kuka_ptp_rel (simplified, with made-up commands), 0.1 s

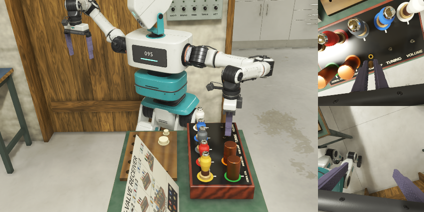R joints 24 126 10 118 -42 102 -151, 254 -359 1145, 0 0 -100, 0 -100 0, 128. L joints 125 90 -111 103 -86 104 119, 356 500 969, -1 0 -100, -97 -26 1, 15. Torso joints 325. Base. Camera 1426 815 1724, -74 -45 -50, -49 87 -5

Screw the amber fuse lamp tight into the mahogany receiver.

L: PTP_REL {A1 -1.38, A2 0.64, A3 -0.68, A4 0.65, A5 -0.79, A6 -2.04, A7 1.21}
L: GRIP(10.8)
